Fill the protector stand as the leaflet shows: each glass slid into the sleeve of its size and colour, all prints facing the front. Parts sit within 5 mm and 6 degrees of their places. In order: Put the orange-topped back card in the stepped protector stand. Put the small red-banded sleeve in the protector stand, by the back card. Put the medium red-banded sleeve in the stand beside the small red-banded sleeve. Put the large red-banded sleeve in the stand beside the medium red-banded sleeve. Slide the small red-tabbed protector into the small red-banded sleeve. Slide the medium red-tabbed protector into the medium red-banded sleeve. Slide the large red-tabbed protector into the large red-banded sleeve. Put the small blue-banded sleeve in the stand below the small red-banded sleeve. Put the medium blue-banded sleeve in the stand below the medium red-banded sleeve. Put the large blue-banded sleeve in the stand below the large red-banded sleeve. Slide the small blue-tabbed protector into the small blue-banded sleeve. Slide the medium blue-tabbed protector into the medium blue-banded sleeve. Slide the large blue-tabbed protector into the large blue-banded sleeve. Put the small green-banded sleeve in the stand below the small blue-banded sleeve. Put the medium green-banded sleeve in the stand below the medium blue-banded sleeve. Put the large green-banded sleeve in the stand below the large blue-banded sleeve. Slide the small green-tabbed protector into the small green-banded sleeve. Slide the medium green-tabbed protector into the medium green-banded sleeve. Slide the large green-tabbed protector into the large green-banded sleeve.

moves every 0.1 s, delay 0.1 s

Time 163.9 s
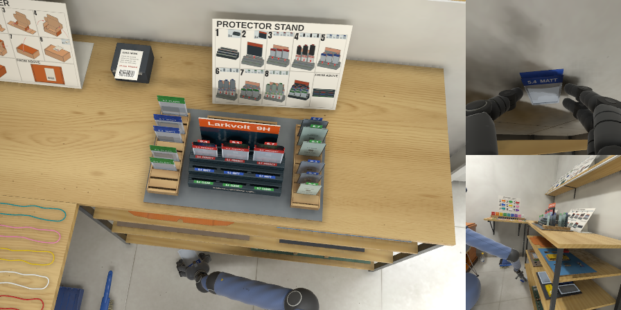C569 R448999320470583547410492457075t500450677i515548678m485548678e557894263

R501501501t500505500i500495500m500495500
Rm500495500
Rt500505500i500495500m500496500
Rt500505500
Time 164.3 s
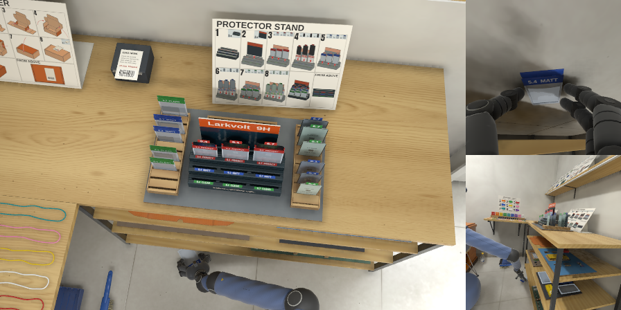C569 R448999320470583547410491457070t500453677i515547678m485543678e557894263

Rt500502500i500498500
Rt500505500i500495500m500496500
Rt500505499m500496499
hold
Rt500504500i500493500m500498500
